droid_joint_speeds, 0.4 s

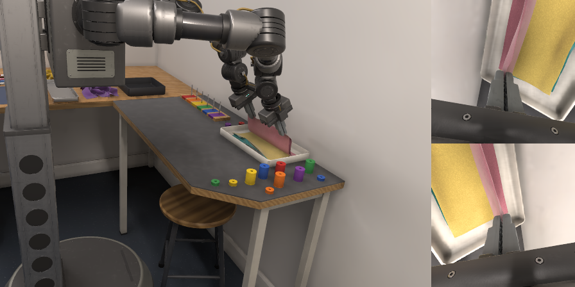R joints 92 19 -121 81 -42 -20 55, 697 -168 99, 53 6 -85, 84 9 53, 2. L joints 90 -7 -120 65 -57 -19 80, 677 14 98, 52 5 -85, -84 -9 -53, 2. Torso joints 737. Base. Camera -95 -1162 563, 43 81 -40, 90 -43 10

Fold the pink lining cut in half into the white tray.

[-0.04, 0.04, -0.09, 0.18, 0.08, -0.16, 0.08, 1.00, -0.08, 0.01, -0.01, 0.16, -0.02, -0.16, 0.13, 1.00, -0.002, 0.000, 0.000, 0.000]
